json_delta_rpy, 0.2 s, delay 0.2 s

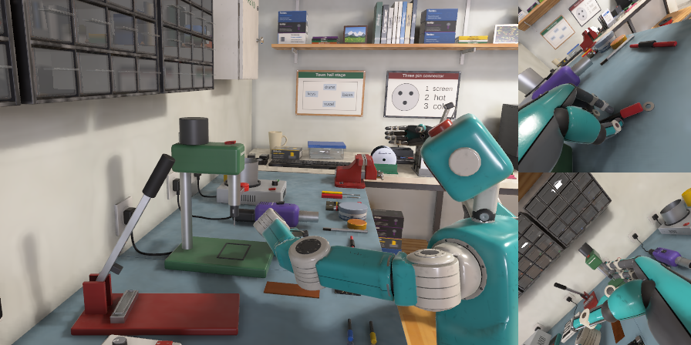R 316 -94 341, -12 99 11, 98 13 -11, 63, tips 10 -8 81, 14 69 82, 3 70 83, -8 70 80, -19 69 68. L 487 62 12, -10 -40 -91, -62 74 -26, 5, tips 12 -20 82, 10 -40 84, 4 -29 49, -7 -26 43, -14 -26 39. Camera -302 754 455, 80 -56 -22, -57 -82 1

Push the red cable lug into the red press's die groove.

{"right": {"position": {"x": 0.2, "y": -0.2, "z": -0.1}}, "left": {"position": {"x": 0.2, "y": -0.1, "z": 1.3}, "grip": 0.00, "thumb": {"thumb_x": -0.3, "thumb_y": -4.4, "thumb_z": -2.3}, "index": {"index_x": 0.4, "index_y": 4.1, "index_z": -3.1}, "middle": {"middle_x": 0.0, "middle_y": 0.0, "middle_z": -2.1}, "ring": {"ring_x": -0.1, "ring_y": -0.4, "ring_z": -1.9}, "little": {"little_x": -0.5, "little_y": -0.3, "little_z": -1.8}}}
